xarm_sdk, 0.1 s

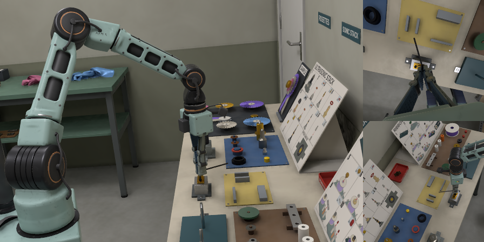R 473 159 79, 0 1 -100, 16 -99 -1, 3. Base. Camera 131 -1048 646, 23 92 -31, 96 -27 -10
arm.set_servo_cartesian([473.3, 158.9, 79.4, -179.7, -0.1, 9.4])
arm.set_gripper_position(18)
base.move(0.0, 0.0, 0.0)

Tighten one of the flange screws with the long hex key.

arm.set_servo_cartesian([472.3, 159.8, 84.4, -179.7, -0.1, 21.4])
arm.set_gripper_position(0)
